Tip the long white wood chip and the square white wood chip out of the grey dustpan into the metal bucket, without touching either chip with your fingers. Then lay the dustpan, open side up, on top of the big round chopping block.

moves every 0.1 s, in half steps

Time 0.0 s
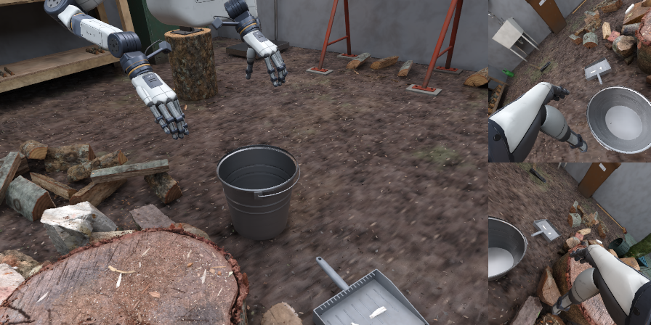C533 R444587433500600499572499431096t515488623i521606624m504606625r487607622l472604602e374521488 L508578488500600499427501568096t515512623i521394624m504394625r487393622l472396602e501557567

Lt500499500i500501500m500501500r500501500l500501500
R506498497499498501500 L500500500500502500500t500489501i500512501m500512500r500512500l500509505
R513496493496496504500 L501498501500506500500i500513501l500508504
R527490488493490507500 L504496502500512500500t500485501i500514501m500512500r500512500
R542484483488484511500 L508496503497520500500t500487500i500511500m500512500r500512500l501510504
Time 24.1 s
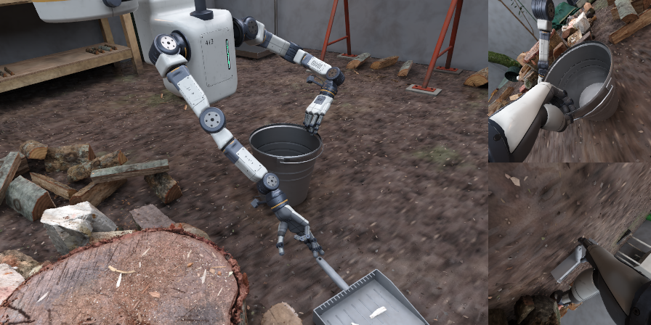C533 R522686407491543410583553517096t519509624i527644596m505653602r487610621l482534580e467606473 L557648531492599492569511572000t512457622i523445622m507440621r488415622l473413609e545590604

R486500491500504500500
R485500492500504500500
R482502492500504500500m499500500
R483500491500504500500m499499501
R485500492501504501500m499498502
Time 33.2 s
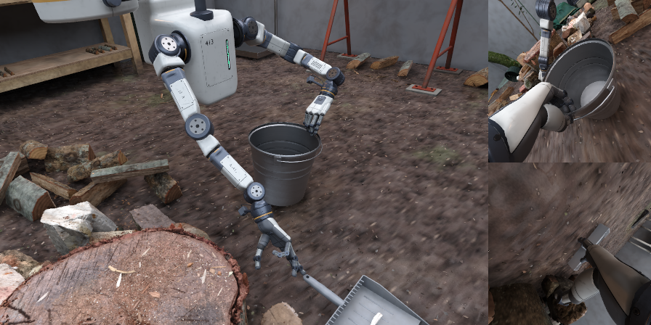C533 R505686395476542413584554503096t519509624i527644596m505652604r487610621l482534580e457607467 L557648531492599492569511572000t511457622i523445622m507440621r488415622l473413609e545590604

R496490504 L497500500
R491480508 L490500498
R484464515501502499500m500500499 L487500498
R478452521m500499501 L489500497
R477444525501504499500m500498502 L489500497
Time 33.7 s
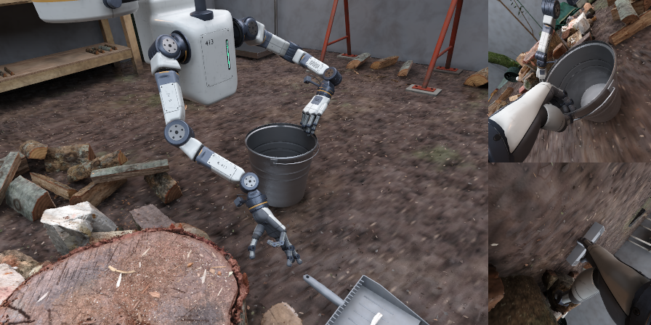C533 R501677398476543413585553502096t519509624i527644596m505655600r487610621l482534580e442610463 L553647530493599492569511572000t511457622i523446621m507440621r488415622l473413609e544590605

R479436531502508496500m500498502 L490500498
R487448524502508496500 L496500498
R494476511
hold
Rt500501500
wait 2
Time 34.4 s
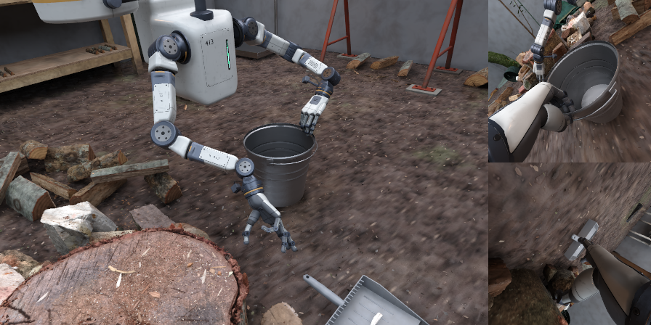C533 R498669402473544415586551499096t519510624i527644596m505653602r487610621l482534580e432609461 L553647530493599492569510572000t510457622i522448620m507440621r488415622l473413609e544589606

hold
R503500500
hold
R501500499t500499500
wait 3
Re502490487
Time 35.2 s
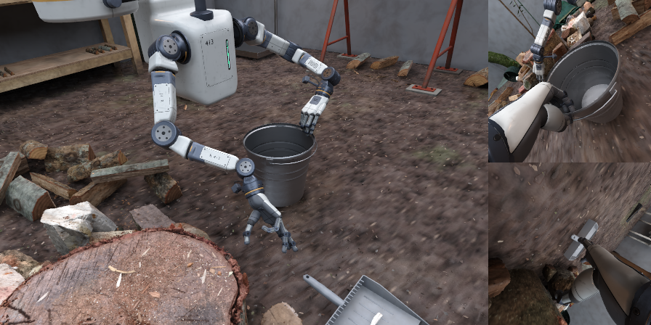C533 R499669402473545415586551499096t519509624i527644596m505653602r487610621l482534580e432609461 L553647530493599492569510572000t510457622i522448620m507440621r488415622l473413609e544589606

Re504478475
Re507472469
R500502500500502500500e508470471
Re509470472
R497500500e511470473 L499500499
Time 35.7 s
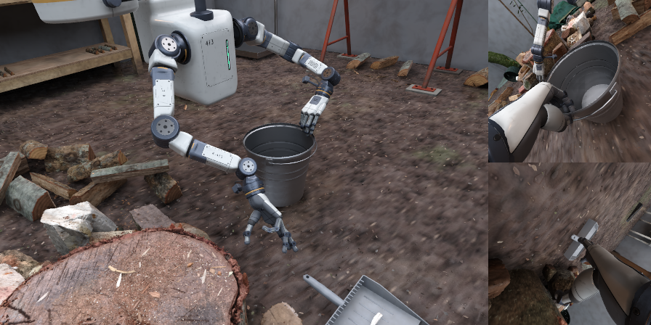C533 R499669402473544415586551499096t519509624i527644596m505653602r487610621l482534580e434602454 L553647530493599492569511572000t510457622i522448620m507440621r488415622l473413609e544589606

Re511470476
Re515470478
Re516470479
Re518470481
Re520470484
